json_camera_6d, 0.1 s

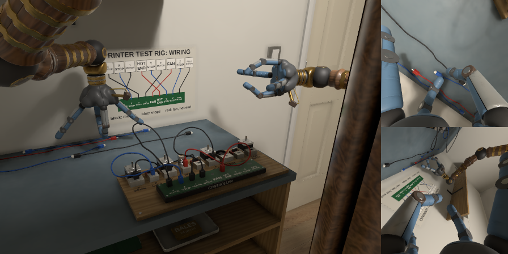R 209 -173 976, -99 5 -14, 1 -93 -37, 23, tips 0 -21 179, 146 0 157, 0 22 179, -143 0 160. L -318 20 986, 0 93 36, 50 31 -81, 15, tips 0 18 179, 144 0 159, 0 -17 178, -146 0 157. Base. Camera 451, 1 -93 -37
{"right": {"position": [0.209, -0.173, 0.976], "rotation": [0.149, 0.364, -0.919, 0.005, -0.930, -0.367], "gripper": 0.023, "thumb": [0.000, -0.021, 0.179], "index": [0.146, 0.000, 0.157], "middle": [0.000, 0.022, 0.179], "ring": [-0.143, 0.000, 0.160]}, "left": {"position": [-0.318, 0.020, 0.986], "rotation": [0.869, -0.176, 0.463, 0.495, 0.310, -0.811], "gripper": 0.015, "thumb": [0.000, 0.018, 0.179], "index": [0.144, 0.000, 0.159], "middle": [0.000, -0.017, 0.178], "ring": [-0.146, 0.000, 0.157]}, "base": [0.000, 0.000, 0.000]}

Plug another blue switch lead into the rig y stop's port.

{"right": {"position": [0.209, -0.173, 0.976], "rotation": [0.149, 0.364, -0.919, 0.006, -0.930, -0.367], "gripper": 0.023, "thumb": [0.000, -0.021, 0.179], "index": [0.146, 0.000, 0.157], "middle": [0.000, 0.022, 0.179], "ring": [-0.147, 0.000, 0.157]}, "left": {"position": [-0.344, 0.020, 1.009], "rotation": [0.780, -0.220, 0.585, 0.625, 0.295, -0.723], "gripper": 0.015, "thumb": [0.000, 0.017, 0.178], "index": [0.147, 0.000, 0.158], "middle": [0.000, -0.017, 0.179], "ring": [-0.146, 0.000, 0.157]}, "base": [0.000, 0.000, 0.000]}
